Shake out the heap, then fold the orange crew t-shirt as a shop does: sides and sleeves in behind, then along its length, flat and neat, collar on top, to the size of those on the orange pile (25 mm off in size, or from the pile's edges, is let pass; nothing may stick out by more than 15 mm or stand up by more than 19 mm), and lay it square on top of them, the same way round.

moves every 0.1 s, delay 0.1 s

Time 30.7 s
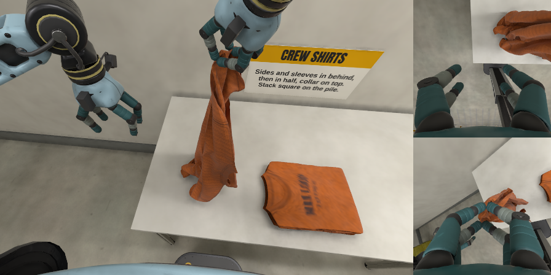C555 R510544331475581553575551458000t519499629i519514630m481507628r481493627e595510275 L450585319500600500600500491070t519543631i519457631m481457631r481543631e388549278 E506554

R499448509518500508500e504490487
R500449509517501508500e503491489
R500449509517501508500e503493491
R499449509517500507500e502494492
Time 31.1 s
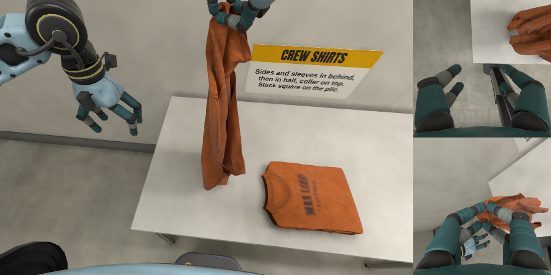C555 R509527335469566568569565469000t519499629i519514630m481507628r481493627e596507270 L450584319500600500600500491070t519543631i519457631m481457631r481543631e388549278 E506554

R499449509518500507500e501494493
R499449510518500508500e501495494
R499449509518500508500e500495495 L501499499
R499449509518500508500e499496496
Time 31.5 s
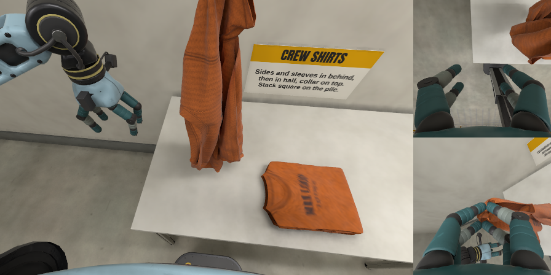C555 R509510339464549579563575482000t519499629i519514630m481506628r481493627e597505268 L450585319500600500600500491070t519543631i519457631m481457631r481543631e388549278 E506554

R499450509517500508500e498496497
R500457508515500507500
R500467506512500505500
R500480503
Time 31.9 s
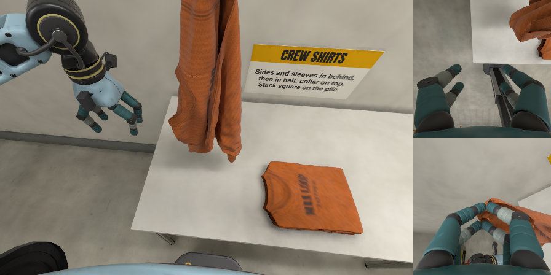C555 R508494343460531586557582496000t519500629i519514630m481506628r481493627e596503267 L450584319500600500600500491070t519543631i519457631m481457631r481543631e388549278 E506554

R501490500
R501496498502500501500
hold
hold
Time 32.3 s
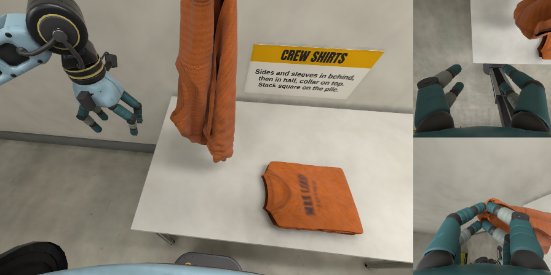C555 R508491343460526588555583500000t519500629i519514630m481506628r481493627e596503266 L450585319500600500600500491070t519543631i519457631m481457631r481543631e388549278 E506554

hold
hold
hold
hold
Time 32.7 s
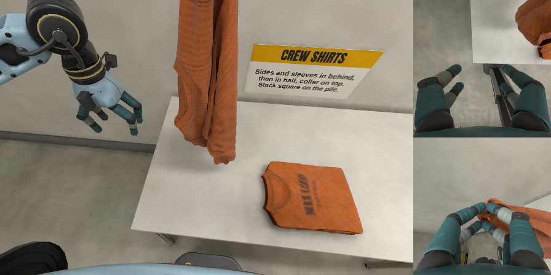C555 R508491343460526588555584500000t519500629i519514630m481506628r481493627e596503266 L450584319500600500600500491070t519543631i519457631m481457631r481543631e388549278 E506554

hold
hold
E500499
E499486
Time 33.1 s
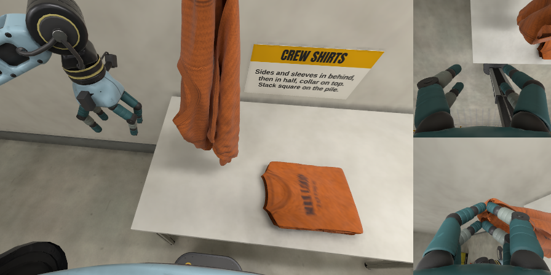C555 R508491343460526588555584500000t519500629i519514630m481506628r481493627e596503266 L450584319500600500600500491070t519543631i519457631m481457631r481543631e388549278 E506554

E495460
E492432
E490416
E491423
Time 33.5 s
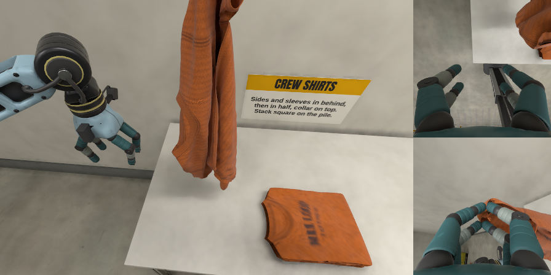C545 R505495341458526587555584502000t519500629i519514630m481506628r481493627e595507266 L448588315500600500600500493070t519543631i519457631m481457631r481543631e387553273 E504545

E494449
hold
hold
hold
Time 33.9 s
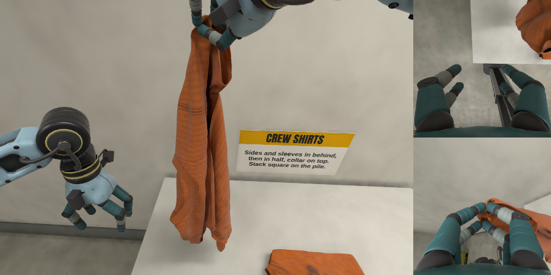C533 R502500339456526586555584503000t519500629i519514630m481506628r481493627e594512266 L446594311500600500600500496070t519543631i519457631m481457631r481543631e386558268 E503532

hold
hold
hold
hold
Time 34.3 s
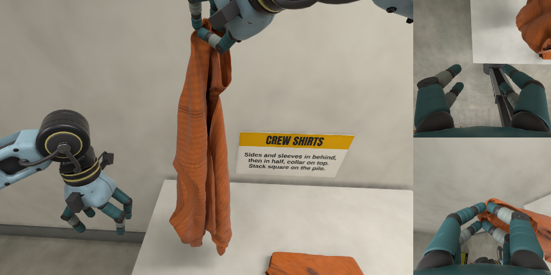C532 R502500339456526586555584503000t519500629i519514630m481506628r481493627e594513266 L446594311500600500600500496070t519543631i519457631m481457631r481543631e386558268 E503532

hold
hold
hold
hold
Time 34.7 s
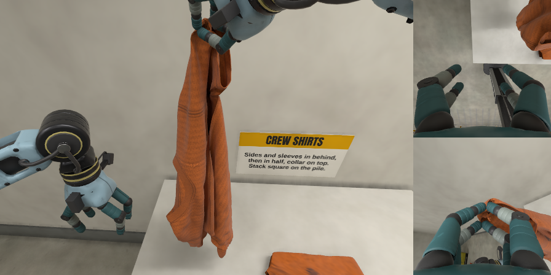C532 R502500339456526586555584503000t519500629i519514630m481506628r481493627e594513266 L446594311500600500600500496070t519543631i519457631m481457631r481543631e386558268 E503532

hold
hold
hold
hold
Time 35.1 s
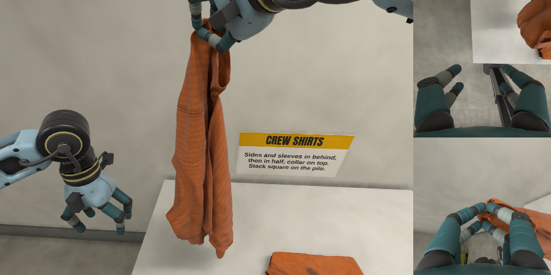C532 R502500339456526586555584503000t519500629i519514630m481506628r481493627e594513266 L446594311500600500600500496070t519543631i519457631m481457631r481543631e386558268 E503532

hold
hold
hold
hold
hold
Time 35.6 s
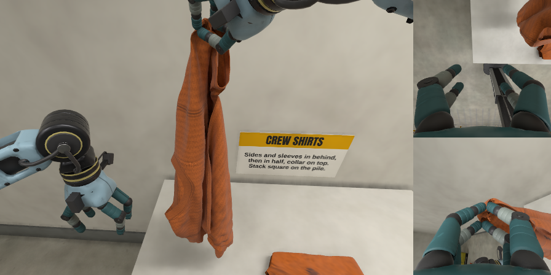C532 R502500339456526586555584503000t519500629i519514630m481506628r481493627e594513266 L446594311500600500600500496070t519543631i519457631m481457631r481543631e386558268 E503532

hold
hold
hold
hold
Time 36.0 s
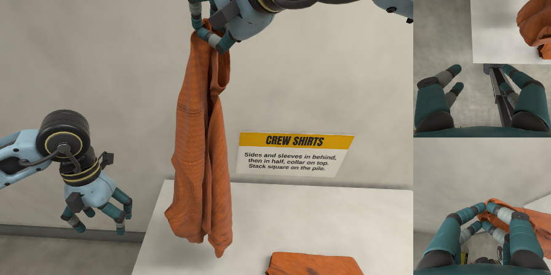C532 R502500339456526586555584503000t519500629i519514630m481506628r481493627e594513266 L446594311500600500600500496070t519543631i519457631m481457631r481543631e386558268 E503532

hold
hold
hold
hold
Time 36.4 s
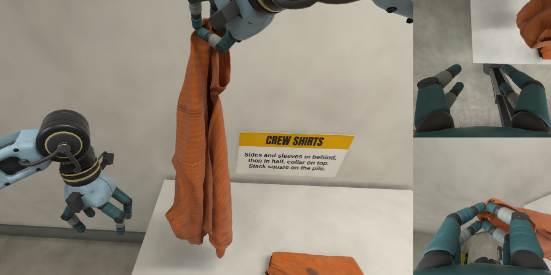C532 R502500339456526586555584503000t519500629i519514630m481506628r481493627e594513266 L446594311500600500600500496070t519543631i519457631m481457631r481543631e386558268 E503532

hold
hold
hold
hold
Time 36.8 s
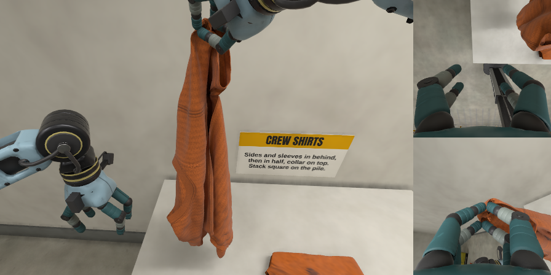C532 R502500339456526586555584503000t519500629i519514630m481506628r481493627e594513266 L446594311500600500600500496070t519543631i519457631m481457631r481543631e386558268 E503532

hold
hold
hold
hold
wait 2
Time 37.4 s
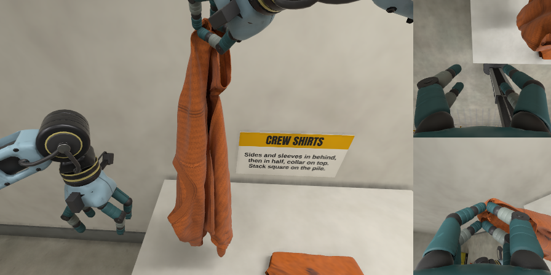C532 R502500339456526586555584503000t519500629i519514630m481506628r481493627e594513266 L446594311500600500600500496070t519543631i519457631m481457631r481543631e386558268 E503532

hold
hold
hold
hold
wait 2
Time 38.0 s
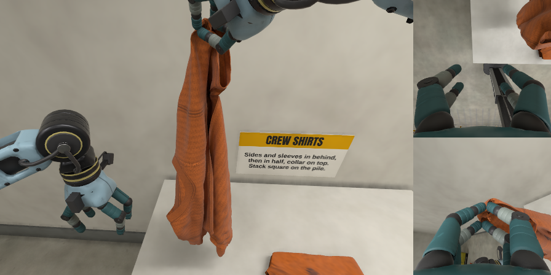C532 R502500339456526586555584503000t519500629i519514630m481506628r481493627e594513266 L446594311500600500600500496070t519543631i519457631m481457631r481543631e386558268 E503532

hold
hold
hold
hold
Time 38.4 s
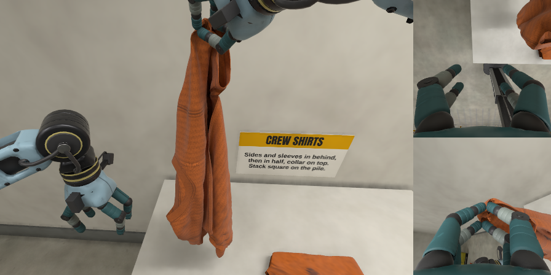C532 R502500339456526586555584503000t519500629i519514630m481506628r481493627e594513266 L446594311500600500600500496070t519543631i519457631m481457631r481543631e386558268 E503532

hold
hold
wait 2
L502497500502502498500t500496500i500505500m500505500r500495500
L503493501503504495500
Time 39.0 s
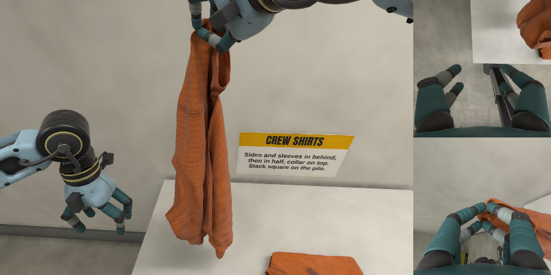C532 R502500339456526586555584503000t519500629i519514630m481506628r481493627e594513266 L446594311500600500600500496070t519543631i519457631m481457631r481543631e386558268 E503532

L504489503506507492500t500496500
R501499497 L505485504507510489500t500494499i500510499m500510499r500490499
L506483505509512488500t500500499i500501500m500501500r500499500
L506482506509512486500t500500499
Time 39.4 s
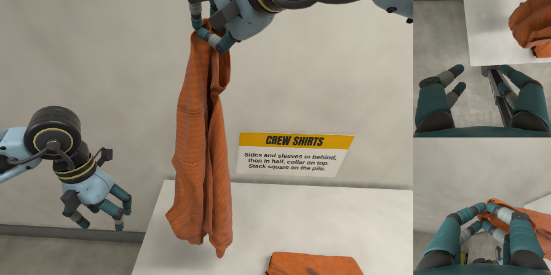C532 R502500339456526586555584503000t519500629i519514630m481506628r481493627e594513266 L447591313507600504599493489059t519538631i519463631m481463631r481537631e384558265 E503532

L507482506509512486500t500502500
L507482506509512486500
L507482506509512486500
L507481505509512486500
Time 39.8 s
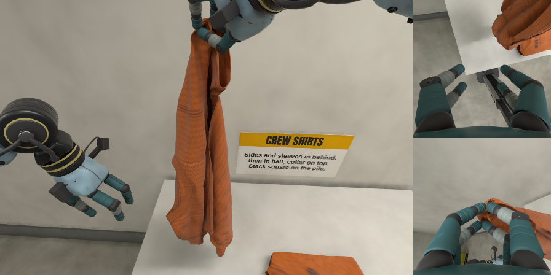C532 R502500339456526586555584503000t519500629i519514630m481506628r481493627e594513266 L449585315524596512594480474060t519538631i519463631m481463631r481538631e382557261 E503532

L507481505509512486500
L507481505509512486500
L507482505509512486500
L507481504509512486500
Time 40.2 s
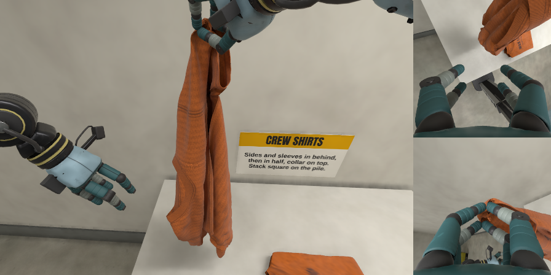C532 R502500339456526586555584503000t519500629i519514630m481506628r481493627e594513266 L452579318541590517586469459060t519539631i519462631m481462631r481538631e380557256 E503532

L507481504510512486500
L508481504510512486500
L508481504509512486500
L508481503509512487500
